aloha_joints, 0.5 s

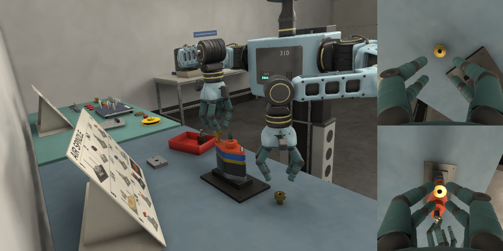R joints 95 11 -85 82 94 -96 -109, 471 18 1040, 0 0 -100, -100 0 0, 16, tips 19 -16 131, 19 16 131, -19 16 131, -19 -16 131. L joints 81 55 -85 106 -96 89 0, 465 231 941, 0 0 -100, 63 -78 0, 39, tips 19 28 131, 19 -28 131, -19 -28 132, -19 28 131. Torso joints 710. Base. Camera 1025 597 1297, -58 -76 -30, -77 63 -11
[1.409, 0.968, -1.486, 1.850, -1.672, 1.549, -0.008, 0.35, 0.019, 0.028, 0.131, 0.019, -0.028, 0.131, -0.019, -0.028, 0.132, -0.019, 0.028, 0.131, 1.663, 0.188, -1.491, 1.424, 1.644, -1.679, -1.898, 0.14, 0.019, -0.016, 0.131, 0.019, 0.016, 0.131, -0.019, 0.016, 0.131, -0.019, -0.016, 0.131, 0.710, 0.000, 0.000, 0.000]

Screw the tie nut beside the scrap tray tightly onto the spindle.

[1.409, 0.968, -1.486, 1.850, -1.673, 1.549, -0.008, 0.35, 0.019, 0.028, 0.130, 0.019, -0.028, 0.131, -0.019, -0.028, 0.132, -0.019, 0.028, 0.131, 1.624, 0.190, -1.509, 1.433, 1.611, -1.652, -2.861, 0.15, 0.019, -0.016, 0.131, 0.019, 0.017, 0.131, -0.019, 0.016, 0.132, -0.019, -0.016, 0.131, 0.711, 0.000, 0.000, 0.000]
